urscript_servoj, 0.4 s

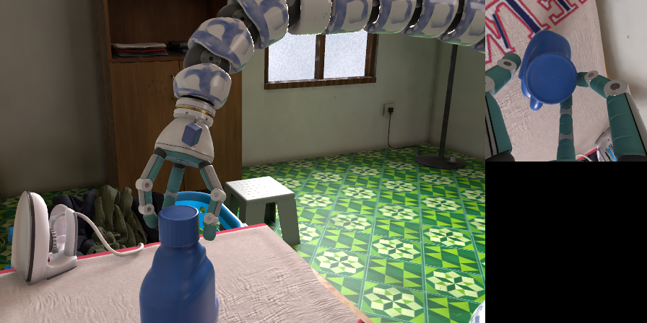R joints -28 37 19 -5 11 -22 32, 1039 -64 276, 39 31 -87, 70 -71 6, 56, tips 0 -70 146, 17 10 147, -17 10 147. Torso joints 173. Camera 1183 558 557, -37 -88 -29, -92 39 0
servoj([-0.4926, 0.6377, 0.3265, -0.0838, 0.1883, -0.3865, 0.5572])
rq_move(154)
set_thumb([0.000, -0.070, 0.146])
set_index([0.017, 0.010, 0.147])
set_middle([-0.017, 0.010, 0.147])
set_torso([0.173])

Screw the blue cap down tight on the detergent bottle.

rq_move(200)
set_thumb([0.000, -0.056, 0.147])
set_index([0.014, 0.008, 0.146])
set_middle([-0.012, 0.007, 0.147])
